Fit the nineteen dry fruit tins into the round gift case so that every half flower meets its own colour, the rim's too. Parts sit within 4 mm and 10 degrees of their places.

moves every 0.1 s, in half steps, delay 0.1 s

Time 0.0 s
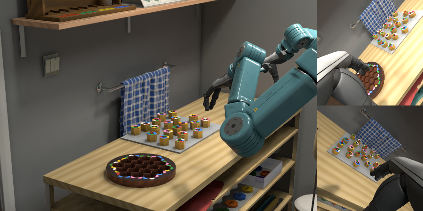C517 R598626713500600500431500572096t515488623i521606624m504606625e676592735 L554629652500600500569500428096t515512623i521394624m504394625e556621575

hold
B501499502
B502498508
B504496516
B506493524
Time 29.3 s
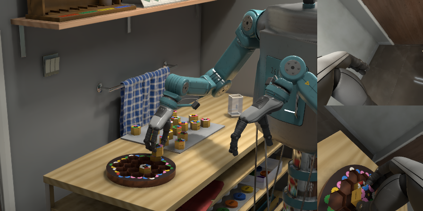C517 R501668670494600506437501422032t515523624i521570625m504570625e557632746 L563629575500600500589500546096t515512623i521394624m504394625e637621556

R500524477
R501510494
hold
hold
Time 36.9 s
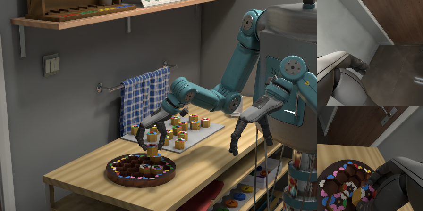C517 R496668664501600500400501506032t515524624i520570625m503570625e560639718 L563629575500600500589500546096t515512623i521394624m504394625e637621556

R491536453499512502500e464484478
R496526479e481490493
Re493496500
hold
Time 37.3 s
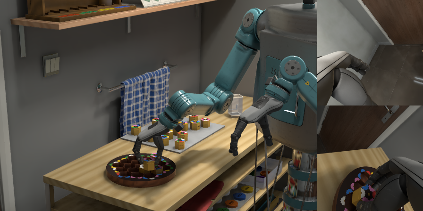C517 R494673655500600500401500514032t515524624i520570625m503570625e555637714 L563629575500600500589500546096t515512623i521394624m504394625e637621556

hold
hold
R500510500503498499500
R500522500504494500500
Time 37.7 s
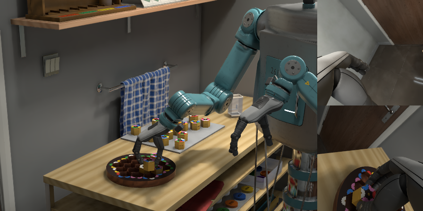C517 R494673655500600500401500514032t515524624i520570625m503570625e555637715 L563629575500600500589500546096t515512623i521394624m504394625e637621556

R500530500
R502534501
R500532500
R500530500t500514497i500491499m501495499
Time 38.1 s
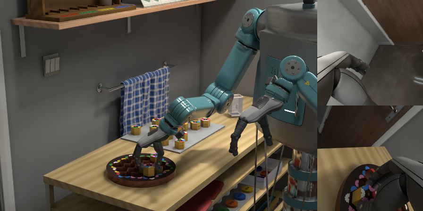C517 R494680655500600502401500511032t515524624i520570625m503570625e556637715 L563629575500600500589500546096t515512623i521394624m504394625e637621556

R500522500t500505499i500497499m500498499
R500512500t500499500i500501500m500501500
R500504500t500499500i500501500m500501500
R500502500t500499500i500502500m500502500
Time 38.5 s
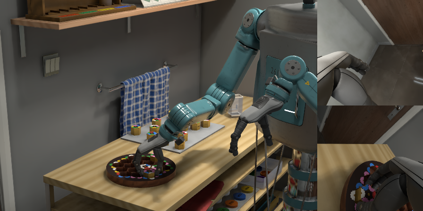C517 R494684655500600502401500511035t515522624i520572625m504572625e557638714 L563629575500600500589500546096t515512623i521394624m504394625e637621556

R502488501t500498500i500502500m500503500
R501472503t500496500i500504500m500504500
R502454515i500503500
R505446534500498500500
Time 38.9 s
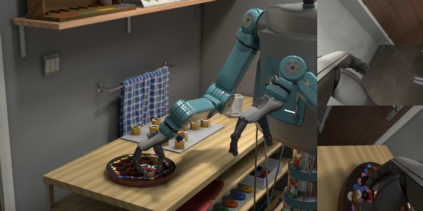C517 R494680656500600502401500511041t515520624i521575625m504575625e557638715 L563629575500600500589500546096t515512623i521394624m504394625e637621556

R512452566501496498500
R516464594501492498500t500499500e507496593
R520482615500492500500e519490619
R521494625500492500500e532480629
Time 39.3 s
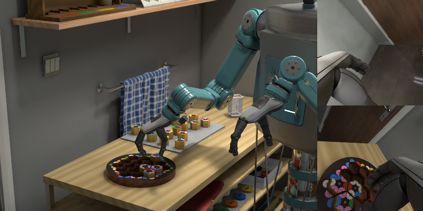C517 R498671674500600502400500507043t515518624i521576625m504576625e559637734 L563629575500600500589500546096t515512623i521394624m504394625e637621556

R523500628500490500500e539466633
R522500630500490500500
R522500630498492499500
R522500630498492499500
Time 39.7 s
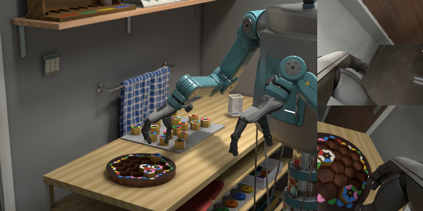C517 R502670702500600501400500500044t515518624i521576625m504576625e568627763 L563629575500600500589500546096t515512623i521394624m504394625e637621556

R522502630500492500500
R524502631500490500500
R525500629501490498500
R523502628501492498500
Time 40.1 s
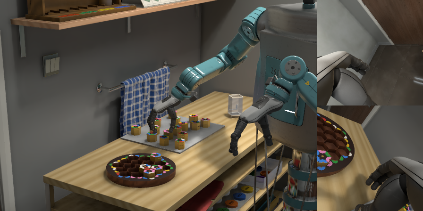C517 R507670729500600500400500492044t515518624i521576625m504576625e580605784 L563629575500600500589500546096t515512623i521394624m504394625e637621556

R519508619500492500500
R517516606500492500500e564464518
R514524581e551498501
R510530553502498501500e534512495
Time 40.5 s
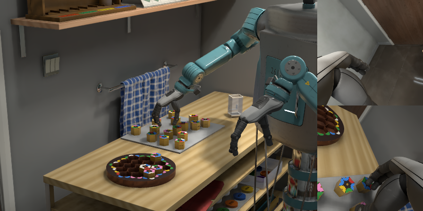C517 R511673751500600499401500487044t515518624i521576625m504576625e593596789 L563629575500600500589500546096t515512623i521394624m504394625e637621556

R504520524e515512495
R502508508e507506497
hold
hold
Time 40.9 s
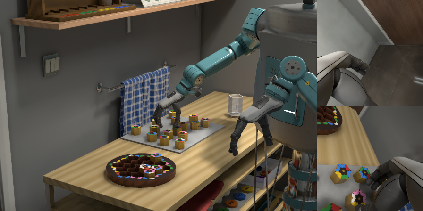C517 R512676755500600500401500487044t515518624i521576625m504576625e595598788 L563629575500600500589500546096t515512623i521394624m504394625e637621556

hold
R499514497
R499526497t500502500i501499500m500499500
R500532500t500504500i500498500
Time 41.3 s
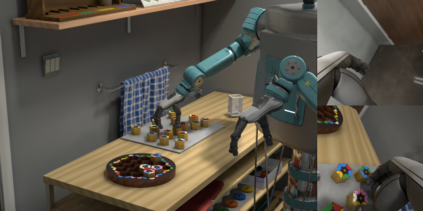C517 R512679754500600500401500487043t515518624i521576625m504576625e594600787 L563629575500600500589500546096t515512623i521394624m504394625e637621556

R500530500t500502500i500499500m500498500
R500524500t500504500i500496500m500495500
R500514500t500504500i500496500
R500506500m500495500
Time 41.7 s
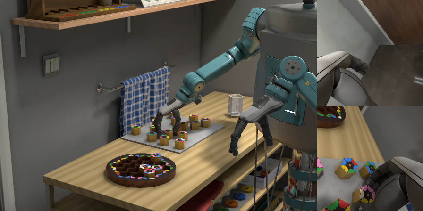C517 R512684754500600500401500487036t515521624i521572625m504572625e594603786 L563629575500600500589500546096t515512623i521394624m504394625e637621556

Rt500498500i500496500m501500500
Rt500503500i500498500m500499500
R502500501t501512498i500494499m500497499
R500490500t502520496i500491498m500494498
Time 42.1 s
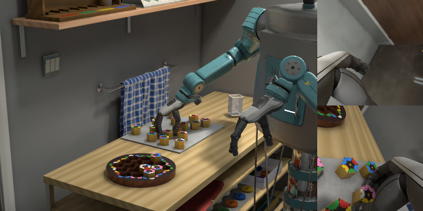C517 R512684754500600500401500487034t515522624i521571625m504571625e594603786 L563629575500600500589500546096t515512623i521394624m504394625e637621556

R500476500t502519495i500490497m500494498
R498456499t501519495i500487497m501492498
R499440497e507472511
R496436484500492500500m500491498e508482507
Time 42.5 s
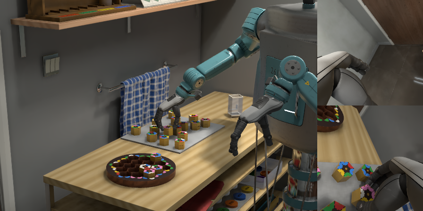C517 R512675754500600500401500487032t515524624i522570625m504571625e595598788 L563629575500600500589500546096t515512623i521394624m504394625e637621556

R490444466500482500500t501519495e500500500
R482462438500466500500e474512496
R475478410500452500500e436500501
R468490387500440500500e392476505
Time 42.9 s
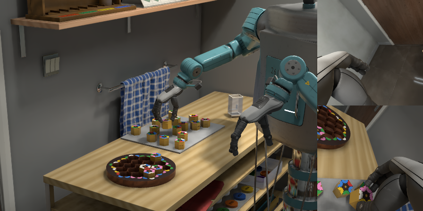C517 R508667742500600500407500464032t515524624i522570625m504570626e589599788 L563629575500600500589500546096t515512623i521394624m504394625e637621556

R467496380498436499500e366458498
R473498402498446499500e377450491
R481498428500460500500
R484500441500468500500e421468480
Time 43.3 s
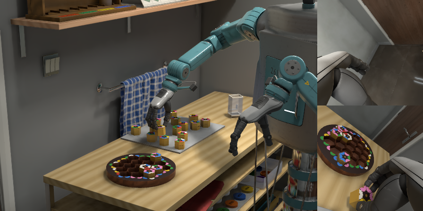C517 R503666721500600501427501431032t515524624i522570625m504570626e564590786 L563629575500600500589500546096t515512623i521394624m504394625e637621556

R484500446500470500500e445500476
R480500441500468500500e469546470
R478500428498462499500e480588455
R478500417498456499500e480606436
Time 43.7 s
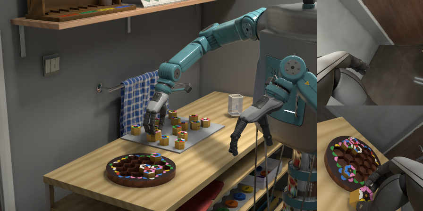C517 R499667708501600501446501416032t515524624i522570625m504570626e556598779 L563629576500600500589500546096t515512623i521394624m504394625e637621556

R475498403499448502500e464598417
R468496387499440502500e439578393
R463498375499434502500
R462496370499432502500
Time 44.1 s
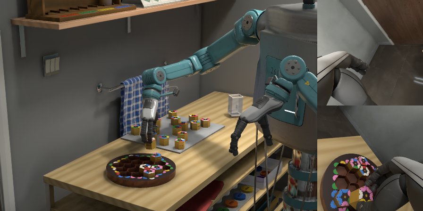C517 R493667685501600501486501401032t515523624i522570625m504570626e544615758 L563629575500600500589500546096t515512623i521394624m504394625e637621556

R465500376499434502500
R468508387499440502500
R475522410499452502500
R483534439499466502500
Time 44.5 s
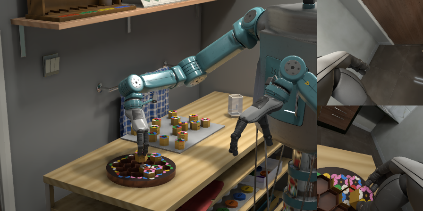C517 R486669661501600500529500404032t515524624i522570625m504570626e530616727 L563629575500600500589500546096t515512623i521394624m504394625e637621556

R489532468499480502500
R496516488
R498504499502500501500
hold
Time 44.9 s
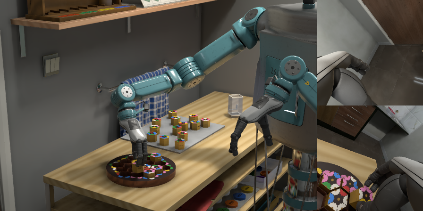C517 R485673657500600500538500407032t515524624i522570625m504570626e529614718 L563629575500600500589500546096t515512623i521394624m504394625e637621556

hold
hold
hold
R501498503491498511500
R502498504482498517500
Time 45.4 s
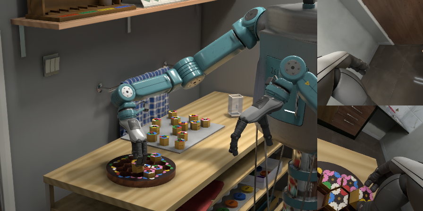C517 R485673657499600500537500407032t515524624i522570625m504570626e529614719 L563629575500600500589500546096t515512623i521394624m504394625e637621556

R502506504487498513500
R502516501
R501526498
R500530500
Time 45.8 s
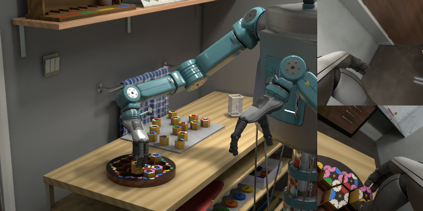C517 R485676657491599493539497408032t515524624i522570625m504570626e532618723 L563629575500600500589500546096t515512623i521394624m504394625e637621556

R500526500
R500524500t501515497i499491498m501494498
R500518500t500505499i500497499m500498499
R500510500t500499500i500501500m500501500
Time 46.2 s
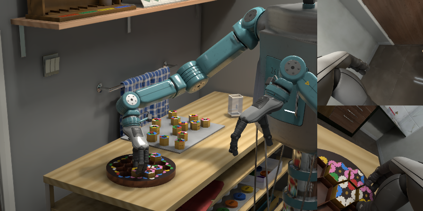C517 R485681657491599493539496408032t515523624i521570625m504570626e532619722 L563629575500600500589500546096t515512623i521394624m504394625e637621556

R500504500t500499500i500501500m500501500
R500500500t500498500i500502500m500502500
R500488500t500498500i500502500m500503500
R501474503t500496500i500505500m500506500
R505464515500504500500i500504500m500504500
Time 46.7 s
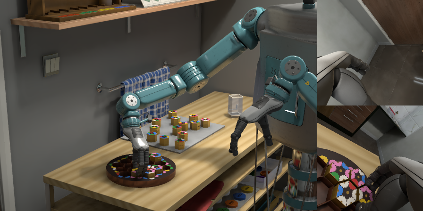C517 R485680657491599493539497408038t515520624i522573625m504573626e532619722 L563629575500600500589500546096t515512623i521394624m504394625e637621556

R512460535500510500500
R520460564501518498500
R529466588500524496500
R535480608500528496500
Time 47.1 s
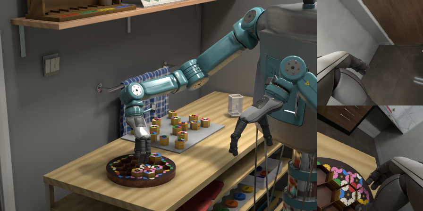C517 R487673664491599494532497405044t515517624i522577625m504577626e535619734 L563629575500600500589500546096t515512623i521394624m504394625e637621556

R540494620502530497500
R542500624502532497500
R541502625500532496500
R541500625500532496500e561426612
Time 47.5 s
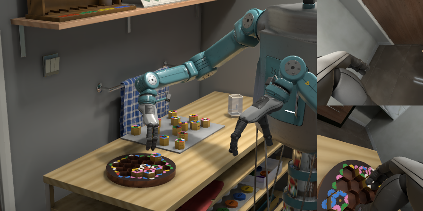C517 R497670692492600497507498400045t515517624i522577625m504577626e550612766 L563629575500600500589500546096t515512623i521394624m504394625e637621556

R540500623500532496500e551400601
R536502606500528496500e536398576
R530502586502522497500e528418550
R527504575502518497500e545462534
